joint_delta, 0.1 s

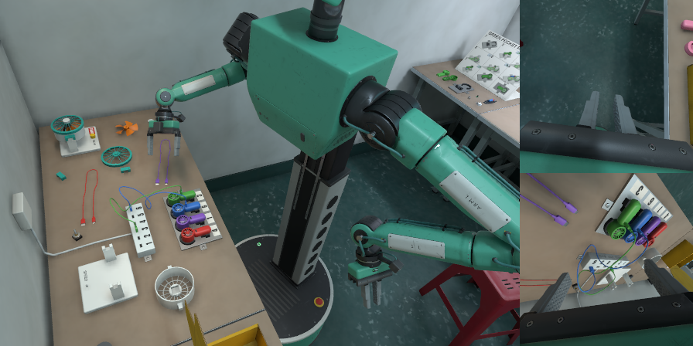R joints -46 30 32 111 85 -65 -51, 270 -455 168, 43 52 -74, -46 83 31, 110. L joints -12 79 -65 140 -3 -90 -29, 166 438 193, 20 51 -84, 93 -37 -1, 22. Torso joints 846. Base. Camera 795 531 1126, -54 -49 -69, -73 67 9

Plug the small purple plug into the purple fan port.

R491518494490485502381500 B500500500
